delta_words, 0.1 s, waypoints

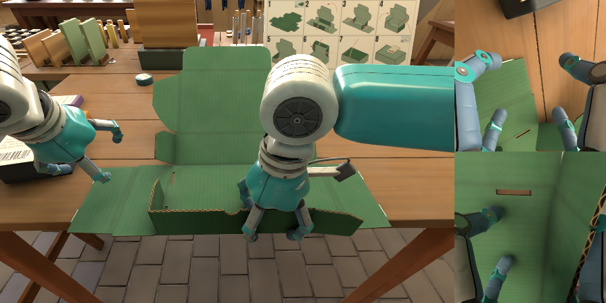R 68 321 198, 0 100 0, -67 0 -74, 72, tips 0 -45 122, 41 0 123, 0 40 123, -38 0 122. L -239 261 288, -10 86 50, -60 -46 66, 83, tips 0 47 123, 46 0 123, 0 -50 123, -46 0 123. Base. Head 0 42. Camera 335, 0 67 74, 100 0 0

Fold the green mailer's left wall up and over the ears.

R right 2 down 8 near 2 tipnear 2 close 2t500502500i499500500m500500500r496500501 L right 2 up 2 near 58 tipaway 0 close 2t500500500i500500500m500503500r500500500 B500500501
